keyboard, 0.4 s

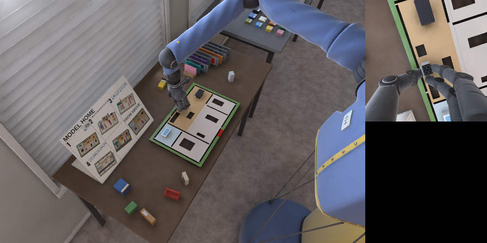R -7 1226 952, 13 99 6, 61 -3 -79, 8, tips 0 -17 176, 15 20 178, -15 8 175. Base. Camera 1285, 1 82 57, 100 -1 0

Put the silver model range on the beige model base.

> a2 f6 s1 k2 j2 x8 index 0 2 2 middle 0 1 1
